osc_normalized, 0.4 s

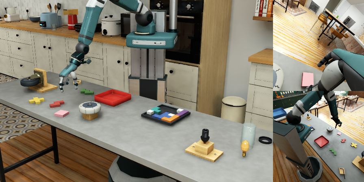R 546 -328 1005, 6 7 -100, 73 -68 0, 44, tips 16 5 125, 15 84 125, 6 44 73. Base. Camera 2084 397 1561, -92 -20 -33, -21 98 -1

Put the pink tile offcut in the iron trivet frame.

[0.100, -0.152, -0.387, -0.389, 0.231, 0.598, -0.01, -0.003, -0.012, 0.000, 0.000, 0.043, 0.000, 0.000, 0.000, 0.011, 0.000, 0.000, 0.000]
